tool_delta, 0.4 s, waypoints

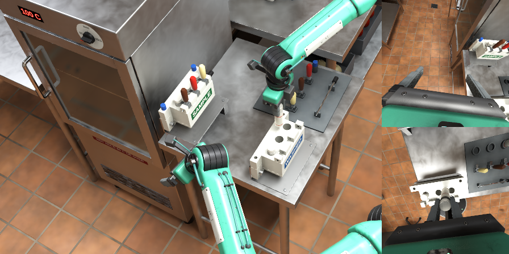R 78 1316 1012, 0 100 0, 53 0 85, 25. L -214 1231 777, -49 77 42, 65 0 76, 110. Camera 2398, -12 80 59, 99 15 0

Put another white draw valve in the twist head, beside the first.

R484470518501499501476 L499500500
